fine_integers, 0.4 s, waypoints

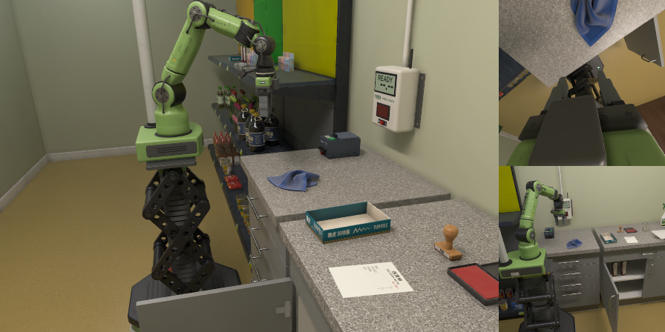R 353 -228 1114, 0 0 -100, -42 -91 0, 58. Camera 42 -1533 1383, 17 93 -33, 98 -20 -4
35326,-22793,111367,-30647,6818,55,5804

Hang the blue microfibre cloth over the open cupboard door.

38001,-29400,97448,-29810,9764,-39,5504
